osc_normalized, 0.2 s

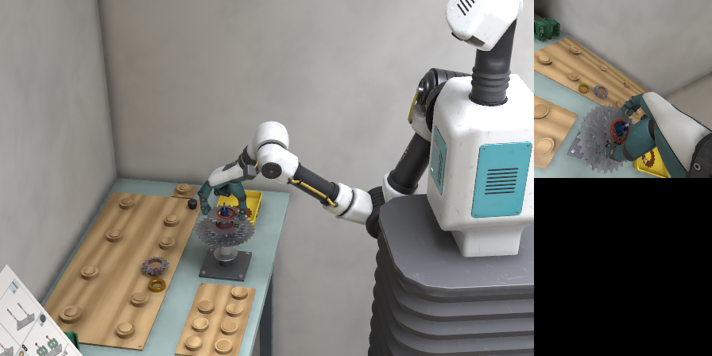R 477 -296 152, 3 1 -100, 94 -34 2, 72, tips 17 3 125, 21 91 126, 3 90 126, -10 40 66, -21 39 60. Base. Camera 495 1291 1208, -6 -85 -52, -100 7 0

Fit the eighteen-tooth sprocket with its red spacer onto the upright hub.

[-0.025, 0.008, 0.001, 0.000, 0.000, 0.000, -0.19, 0.000, 0.000, 0.000, 0.000, 0.000, 0.000, 0.000, 0.000, 0.000, 0.000, 0.000, 0.000, 0.000, 0.000, 0.000, 0.000, 0.000, 0.000]
